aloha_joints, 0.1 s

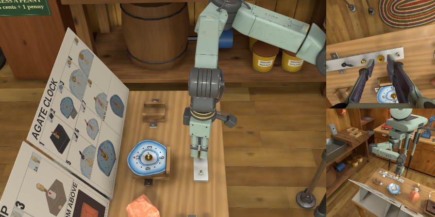R joints 5 103 -81 108 -76 95 -84, 524 360 62, 2 -1 -100, -14 99 -1, 33. Torso joints 619. Camera 347 964 899, 29 -62 -73, -93 -37 -5
[0.082, 1.793, -1.417, 1.879, -1.325, 1.657, -1.462, 0.27, 0.619]

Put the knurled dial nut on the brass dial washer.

[0.089, 1.777, -1.413, 1.883, -1.324, 1.654, -1.516, 0.27, 0.619]
